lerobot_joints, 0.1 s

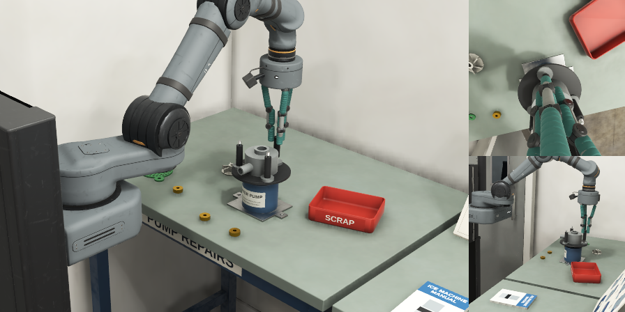R joints 19 -27 40 76 -21 76 -43, 640 11 170, 0 0 -100, 49 -87 0, 15. Torso joints 819. Base. Camera -686 -1116 912, 66 63 -42, 70 -72 2
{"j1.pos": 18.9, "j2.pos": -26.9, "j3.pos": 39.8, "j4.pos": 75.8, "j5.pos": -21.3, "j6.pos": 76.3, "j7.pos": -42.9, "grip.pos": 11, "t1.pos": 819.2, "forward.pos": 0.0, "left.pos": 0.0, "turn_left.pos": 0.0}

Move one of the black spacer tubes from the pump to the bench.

{"j1.pos": 17.6, "j2.pos": -25.3, "j3.pos": 38.1, "j4.pos": 72.4, "j5.pos": -23.6, "j6.pos": 82.6, "j7.pos": -45.6, "grip.pos": 9, "t1.pos": 819.3, "forward.pos": 0.0, "left.pos": 0.1, "turn_left.pos": 0.0}
